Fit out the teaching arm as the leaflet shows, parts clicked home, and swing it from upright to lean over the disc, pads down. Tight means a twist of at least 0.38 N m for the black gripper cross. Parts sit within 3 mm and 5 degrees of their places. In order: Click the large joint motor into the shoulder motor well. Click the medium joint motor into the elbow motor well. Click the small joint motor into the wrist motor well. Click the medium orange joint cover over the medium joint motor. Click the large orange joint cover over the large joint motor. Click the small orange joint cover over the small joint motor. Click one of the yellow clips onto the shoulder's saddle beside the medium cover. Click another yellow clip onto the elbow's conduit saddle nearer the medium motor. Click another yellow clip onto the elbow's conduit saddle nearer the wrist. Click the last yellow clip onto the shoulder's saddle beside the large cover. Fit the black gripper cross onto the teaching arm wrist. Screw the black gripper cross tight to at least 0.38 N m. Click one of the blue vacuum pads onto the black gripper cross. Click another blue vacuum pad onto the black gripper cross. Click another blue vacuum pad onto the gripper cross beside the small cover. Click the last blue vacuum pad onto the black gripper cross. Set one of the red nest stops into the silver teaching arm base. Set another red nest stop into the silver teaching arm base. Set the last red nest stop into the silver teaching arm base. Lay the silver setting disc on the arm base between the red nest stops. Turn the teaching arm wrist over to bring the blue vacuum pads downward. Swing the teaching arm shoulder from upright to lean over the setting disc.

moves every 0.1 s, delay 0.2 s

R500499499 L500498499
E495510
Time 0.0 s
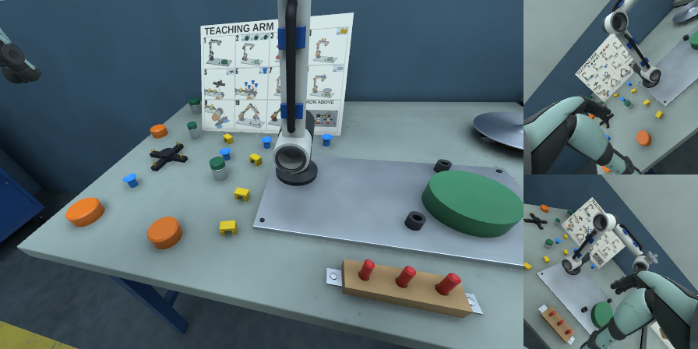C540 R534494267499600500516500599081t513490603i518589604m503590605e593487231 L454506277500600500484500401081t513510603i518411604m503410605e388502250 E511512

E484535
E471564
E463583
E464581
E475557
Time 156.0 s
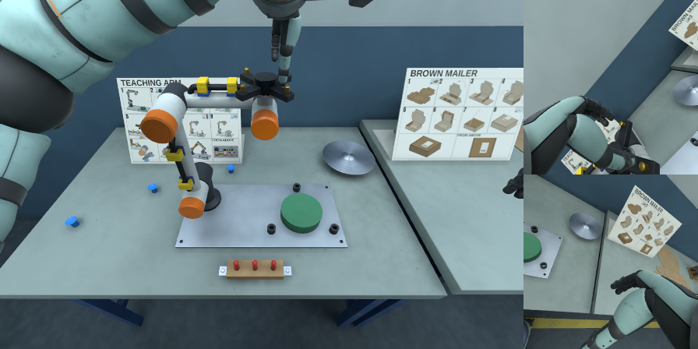C546 R587556290481594472553534578081t513490603i518589604m503590605e616502216 L506532340498599513498513401057t515496605i518426605m503427605e439521297 E500536

hold
L499498499
hold
hold
hold
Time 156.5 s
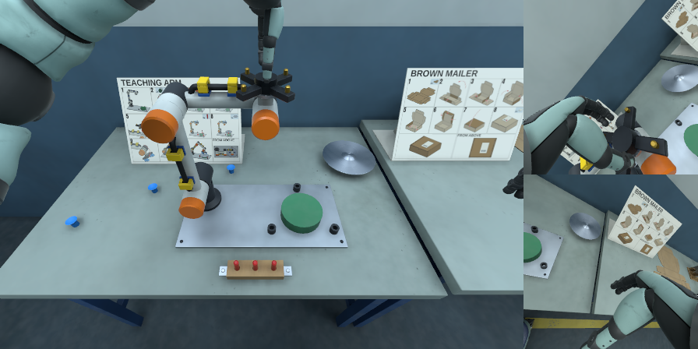C546 R587556290481594472553534578081t513490603i518589604m503590605e616502216 L502531338498600499498499400056t513495605i518426605m503427605e437518296 E500536

L498498498
L498498498
hold
hold
L499508498
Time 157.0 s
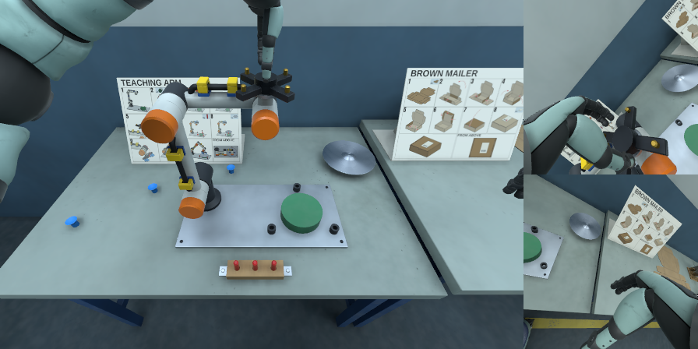C546 R587556290481594472553534578081t513490603i518589604m503590605e616502216 L502531338498600499498499400056t513495605i518426605m503427605e436518296 E500536

L499515498501501500500t500498500i500503500m500503500
L498511499t500495500i500505500m500505500e499514505
L498504499i500505500e500509503
L499501499t499496500i500505500m500505500
L499500498t499496500i500505500m500505500
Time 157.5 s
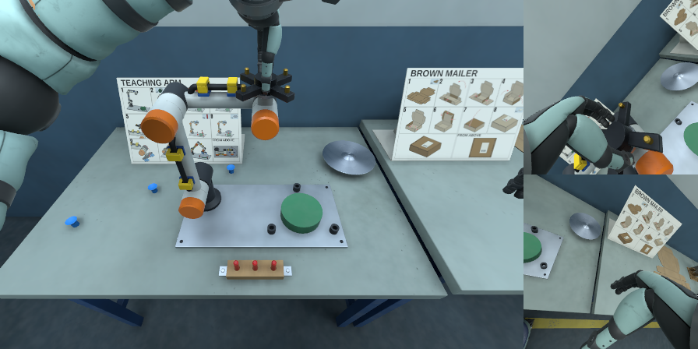C546 R587556290481594472553534578081t513490603i518589604m503590605e616502216 L501536338498600500497500400050t513492605i517430605m503430605e435522297 E500536

Lt500496500i500505500m500505500
Lt500496500i500505500m500499500
Lt500496500i500505500
Lt500496500i500499500m500499500
Lt500496500
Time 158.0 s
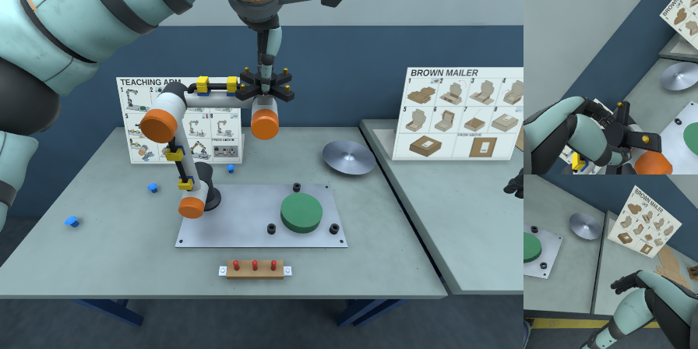C546 R587556290481594472553534578081t513490603i518589604m503590605e616502216 L501536338498600500497500400040t513487605i517436605m503433605e435522297 E500536

Lt500499500i500502500
Lt501487497i500512498m500505499
Lt502473492i500521495m500511498
L499498499500504500500t502475492i500518495m500510498
L499498499500512500500t502474492i500518495m500510498
L499498498500516500500t502472491i500519495
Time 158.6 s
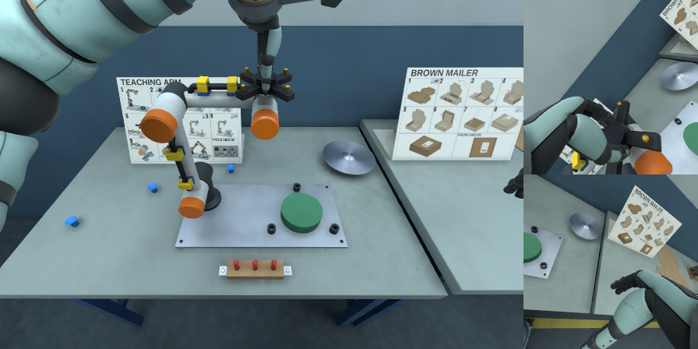C546 R587556290481594472553534578081t513490603i518589604m503590605e616502216 L501536338498600500497500400035t513483604i517438605m503433605e435523297 E500536

L499498498500516500500t501474492
L499498498499515500500t501473491
L499498498499512500500t501474492
L499498498500510500500i500518495
L499498498500509500500t501473491i500519495
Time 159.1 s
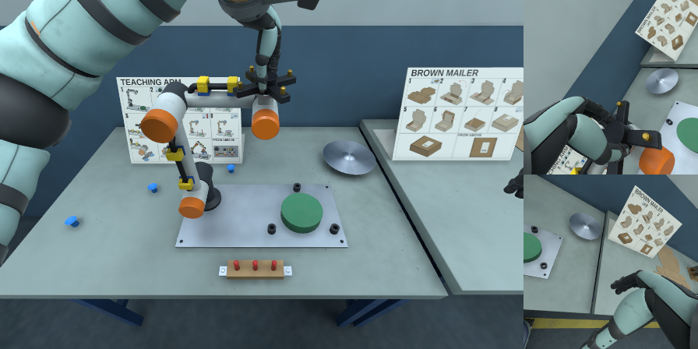C546 R587556290481594472553534578081t513490603i518589604m503590605e616502216 L501536337498600500471500404033t514482604i517439605m504434605e433529299 E500536

L499498498500509499500t501469489i500522493m500511497
L499498498499509500500t502466487i500524492m500512497
L499498498499509500500t502465485i500525491e504510502
L499498498500509500500
L499498498500509500500
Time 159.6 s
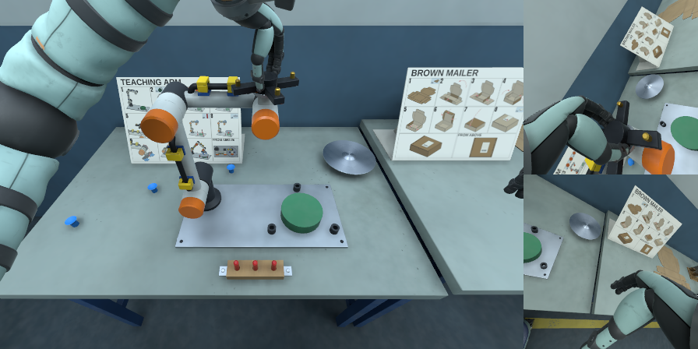C546 R587556290481594472553534578081t513490603i518589604m503590605e616502216 L501536337498600500454499411033t514482604i517439605m504435605e432533300 E500536

L500498498500509500500
L500498497500509500500
L500498497499510500500
L500498497499509500500
L500498497500506500500
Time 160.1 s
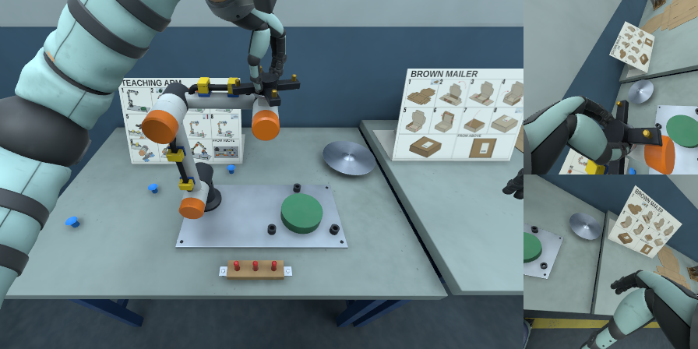C546 R587556290481594472553534578081t513490603i518589604m503590605e617502216 L501537338499600501440500420032t515482604i518438605m504435605e433538300 E500536

L500498497500504500500t498466486
L501498497500504500500
L501498497499504500500
L500498496499504500500
L500498496500504500500
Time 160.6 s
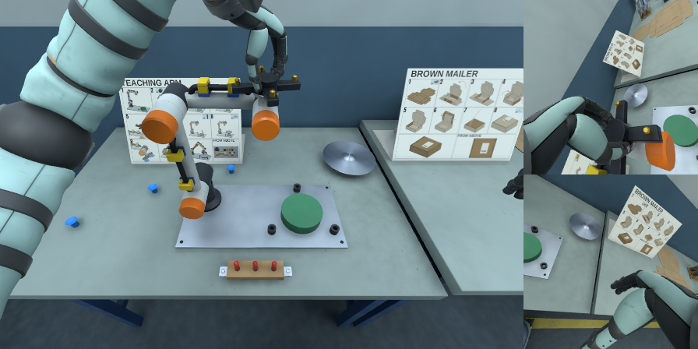C546 R587556290481594472553534578081t513490603i518589604m503590605e616502216 L501537338499600501433500426032t517482604i517438605m504436605e433539300 E500536

L500498498500500500500t496466486i500526491
hold
hold
hold
hold
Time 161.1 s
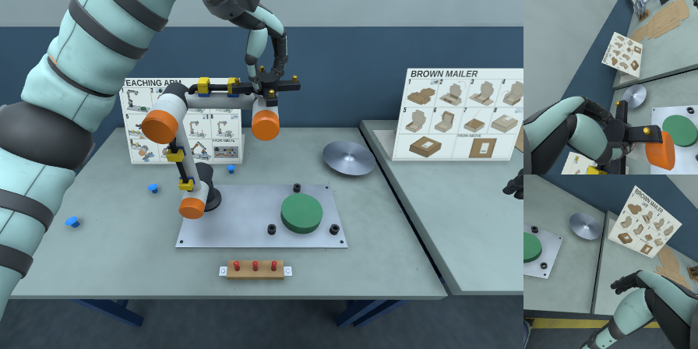C546 R587556290481594472553534578081t513490603i518589604m503590605e616502216 L501537338499600500432499427032t516482604i517438605m504436605e433539301 E500536

L501498497500504500500
L502497496500507501500t495466486
L502497496500506501500
hold
hold
L502497496500500500500t496473491i500520494m500508498
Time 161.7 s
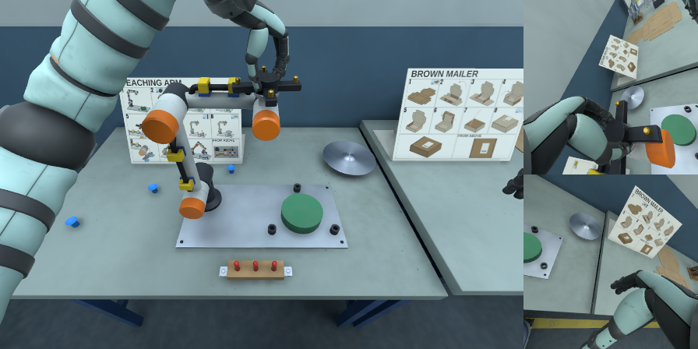C546 R587556290481594472553534578081t513490603i518589604m503590605e617502216 L502537338498600500428499431032t516482604i517438605m504436605e434540300 E500536

L502496496500497500500t498491498i500507499m500503499
L501496496500496500500t501500500i500499500m500499500
L501496497500496500500t501501500i501499500
L501495497500496500500t501501500i501498500m500498500
L500495497500496500500t501501500i501498500m500498500
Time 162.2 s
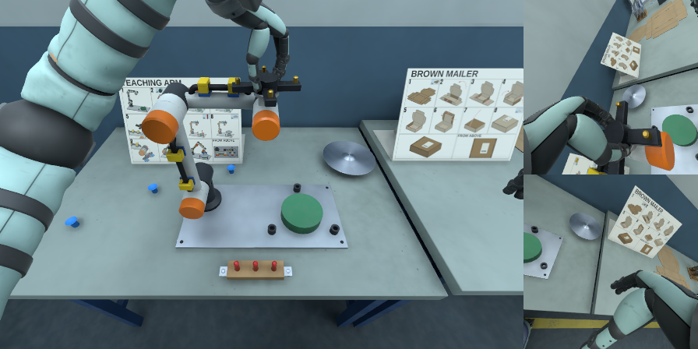C546 R587556290481594472553534578081t513490603i518589604m503590605e616502216 L502536337498600501431499427035t514483605i516437605m504435605e433539300 E500536

L500494498500496500500t500506499i501495500m500494500
L499491500t499511499i501489499m500490500
L497486501t498509500i501492500m500492500
L494481503501501499500t497497500i500504500m499504500
L486483512503503498500i500506500m499505500
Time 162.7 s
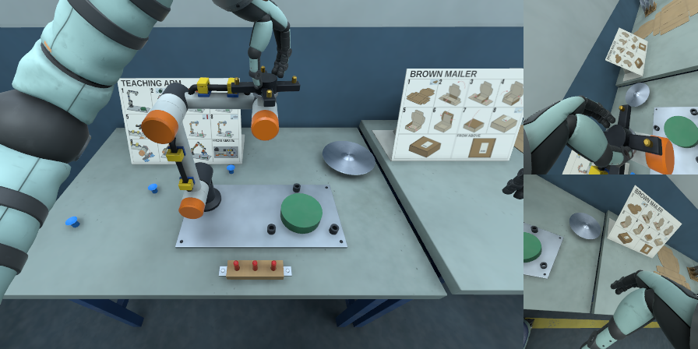C546 R587556290481594472553534578081t513490603i518589604m503590605e616502216 L502534337498600500436499423048t515490604i517430605m504429605e434535301 E500536

L477489522504506497500t499494500m500505500
L468496530505507496500t500499500m500501500e493518502
L463502534506508495500t501492500i500505500m500503500
L462508534507508495500t500499500i500502500m500502500
L462514532507507495500t500494500i500505500m500503500
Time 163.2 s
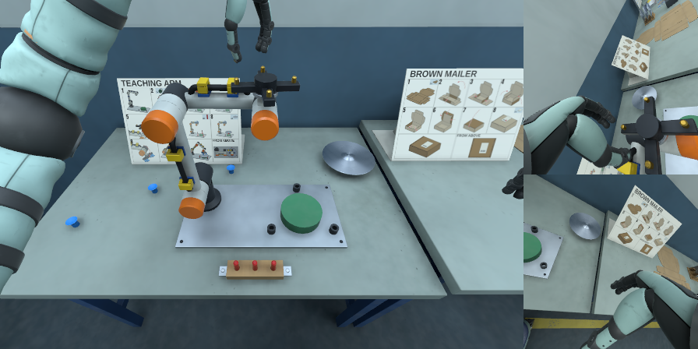C546 R587556290481594472553534578081t513490603i518589604m503590605e616502217 L493527347503600506430506428043t513488604i518432605m503431605e432536300 E500536

L463520529506506496500t500503500i500499500
L463525526505505496500t500503500i500499500
L465531522504504496500
L467535518503502497500
L469538515503500498500
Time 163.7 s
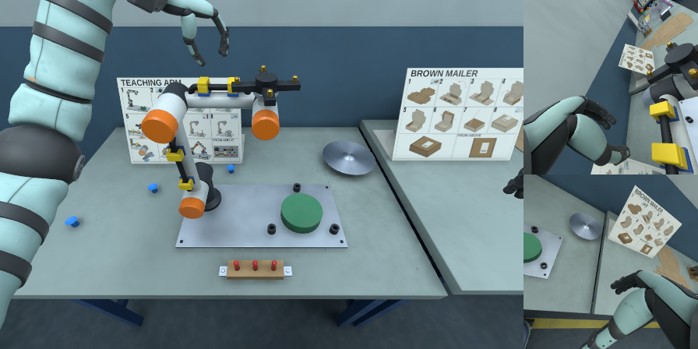C546 R587556290481594472553534578081t513490603i518589604m503590605e616502216 L473537365513598515423520440038t513485604i518435605m503434605e424549300 E500536

L472541512502499498500
L473543509500498499500
L475543507499496500500e494527492
L476544506498494500500e495526491
L478546505498493500500e495525490
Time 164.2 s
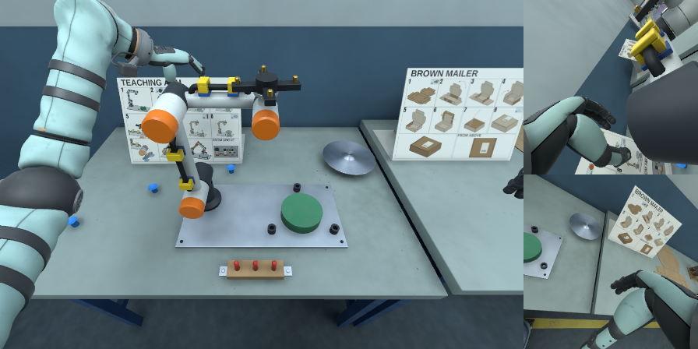C546 R587556290481594472553534578081t513490603i518589604m503590605e616502216 L457560374518597518423526441040t513487604i518435605m503434605e417564296 E500536

L479546504497491502500
L480546503496490503500
L481546502495489503500
L482547502495487503500
L483548502494486504500
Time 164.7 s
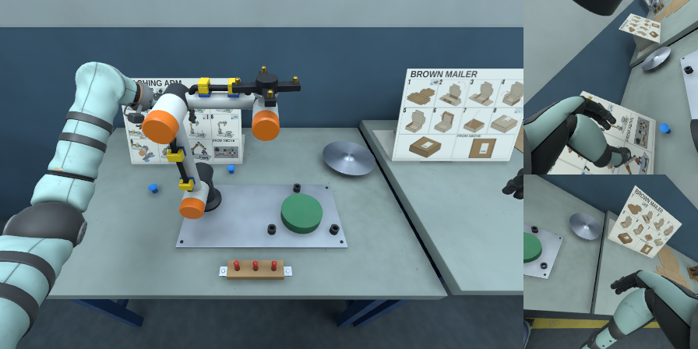C546 R587556290481594472553534578081t513490603i518589604m503590605e617502216 L444586378514598515433521429040t513487604i518435605m503434605e414578290 E500536

L485547502494486504500
L488547502494486504500
L490546501494486505500
L493540500495488504500
L496531500497491503500
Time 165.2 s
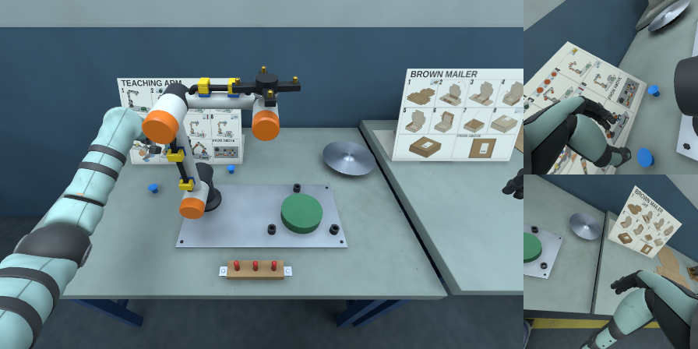C546 R587556290481594472553534578081t513490603i518589604m503590605e617502216 L435614379505600506452507412040t513487604i518435605m503434605e414587286 E500536

L499517499498495502500
hold
L500498499
hold
L500500499
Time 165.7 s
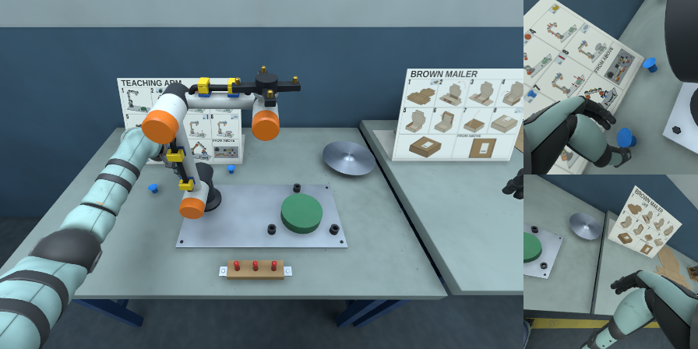C546 R587556290481594472553534578081t513490603i518589604m503590605e617502216 L433629379499600500465499406040t513487604i518435605m503434605e417589285 E500536

L500507499501499500500
L500514500
L500516500
L500513499t500497500i500503500m500503500
L500507498t500492500i500508500m500508500
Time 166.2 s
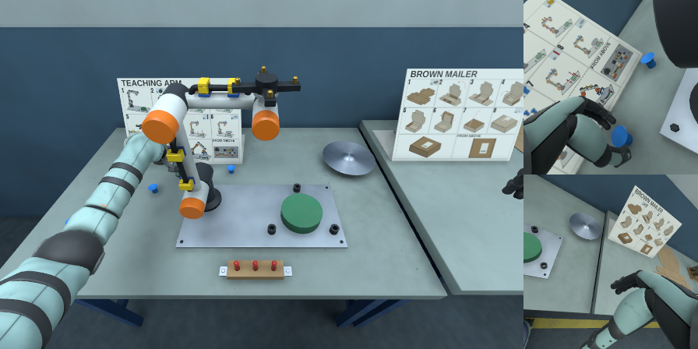C546 R587556290481594472553534578081t513490603i518589604m503590605e617502216 L433634380499600500466500406040t513487604i518435605m503434605e418590285 E500536

L500502499t500495500i500505500m500505500
L499500499t500496500i500505500m500505500
L499500499t500496500i500505500m500505500
Lm500505500
Lt500496500i500505500m500505500
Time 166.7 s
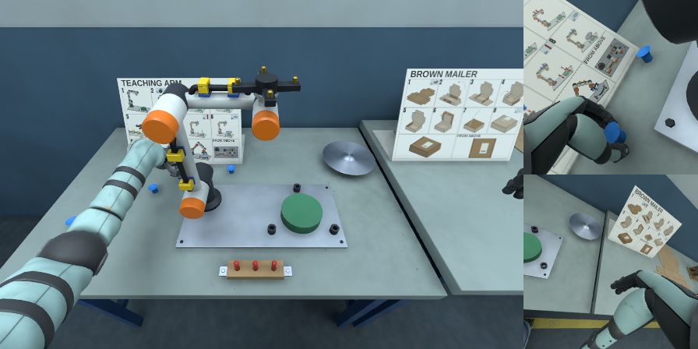C546 R587556290481594472553534578081t513490603i518589604m503590605e616502216 L433637380499600500466500406027t513481604i518442605m503441605e419591285 E500536

L500498498t500496500i500505500m500505500
Lt500496500i500505500m500505500
Lt500496500i500505500m500505500
L500498499t499500500i500501500m500505500
Lt500501500m500505500
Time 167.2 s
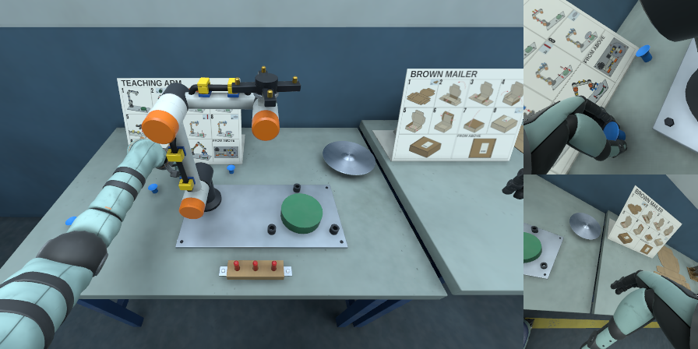C546 R587556290481594472553534578081t513490603i518589604m503590605e617502216 L433637380499600501466500406014t513476605i518449606m503449605e419591285 E500536

Lt500498499i500502499m500501499
Lt501492498i500505499m500501499
Lt501489497i500506498
Lm500502499
L501498499t500492498i499506498
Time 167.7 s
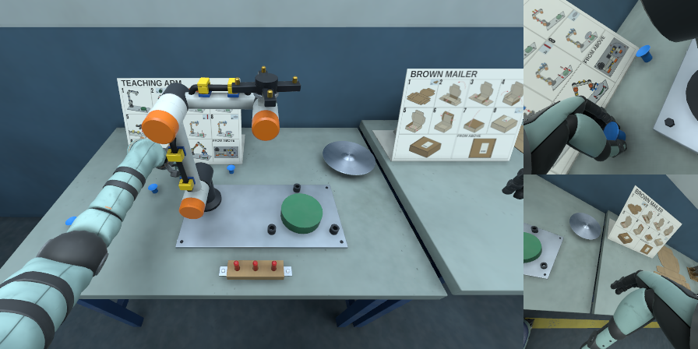C546 R587556290481594472553534578081t513490603i518589604m503590605e617502216 L433637380499600501466500406012t513475604i518450606m503452605e419591285 E500536

hold
hold
hold
L500485498501502500500
L500471498501504499500
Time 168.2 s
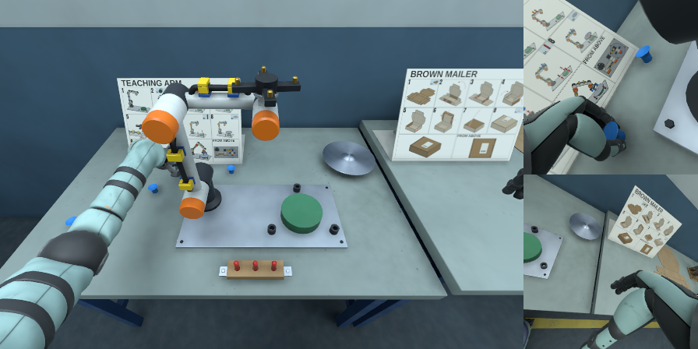C546 R587556290481594472553534578081t513490603i518589604m503590605e616502216 L433637380499600500466500406011t512475604i517450605m503452605e419591285 E500536

L501460498502508497500t501491498i500507498m500503499
L503452498504513496500t501490498i500508498
L507448498504516495500t501489497i500509497
L510448497504517495500
L513448497504518495500
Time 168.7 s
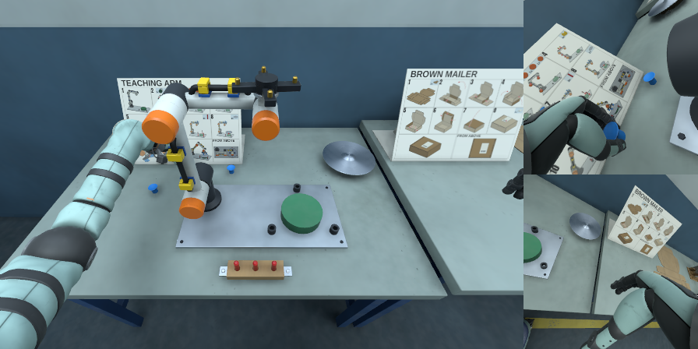C546 R587556290481594472553534578081t513490603i518589604m503590605e617502216 L434618379504600505452506413011t512475604i518450606m503453605e415588286 E500536

L516448496504517496500t502489497
L519448495504516496500
L521449495504515497500
L522450494503514498500
L524451493503513498500
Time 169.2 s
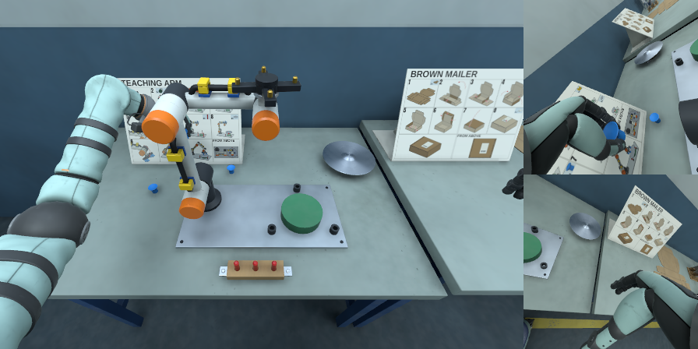C546 R587556290481594472553534578081t513490603i518589604m503590605e617502216 L444590378514599510428517433010t512474604i518450605m503453605e415577291 E500536

L525453492502511499500t502491498i499507498
L526453490502510499500t501492498i499506498m501501499
L527454489501508500500
L528456488501506501500t501492498
L530457486500504502500
